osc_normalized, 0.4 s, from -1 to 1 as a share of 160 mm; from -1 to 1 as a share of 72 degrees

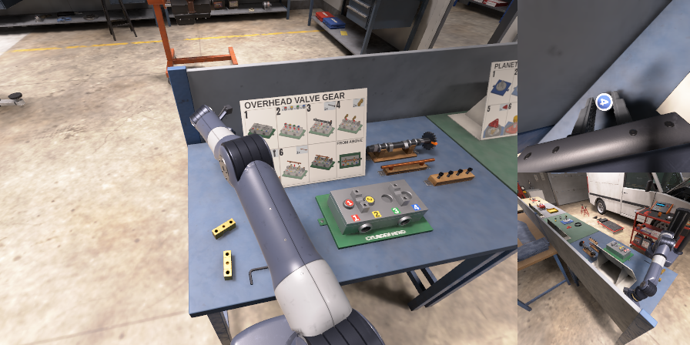R 818 106 31, 49 -30 -82, -53 -84 -1, 29. Base. Head -11 46. Camera 21 138 666, 68 -14 -72, -20 -98 0

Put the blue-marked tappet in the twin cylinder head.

[-0.155, 0.066, 0.130, -0.001, 0.001, 0.000, 1.00, 0.000, 0.000, 0.000, 0.000, 0.000]
